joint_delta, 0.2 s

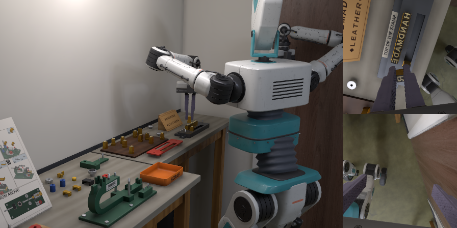R joints 10 115 20 125 -52 98 -139, 281 -340 240, 0 0 -100, 0 -100 0, 128. L joints 107 19 -106 91 -74 80 29, 466 55 86, 0 0 -100, -63 -78 0, 14. Torso joints 333. Base. Camera -1238 1365 632, 79 -56 -24, -57 -82 2

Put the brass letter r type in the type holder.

L484465520476490510348486 B500500500
